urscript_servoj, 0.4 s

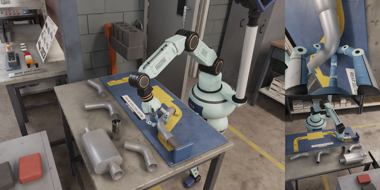R joints -15 38 67 15 83 62, 484 212 47, -37 21 -91, 56 -73 -39, 29, tips 0 -33 146, 13 12 143, -12 12 143. Torso joints 194. Base. Camera 1009 925 748, -43 -73 -53, -87 49 4
servoj([-0.2678, 0.6715, 1.1678, 0.2547, 1.4450, 1.0789])
rq_move(202)
set_thumb([0.000, -0.033, 0.146])
set_index([0.013, 0.012, 0.143])
set_middle([-0.012, 0.012, 0.143])
set_torso([0.194])
set_base([0.000, 0.000, 0.0000])

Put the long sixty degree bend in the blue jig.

servoj([-0.2566, 0.6827, 1.1765, 0.3144, 1.4276, 1.0316])
rq_move(230)
set_thumb([0.000, 0.002, 0.128])
set_index([0.015, -0.012, 0.136])
set_middle([-0.013, -0.013, 0.135])
set_base([0.000, 0.000, 0.0003])
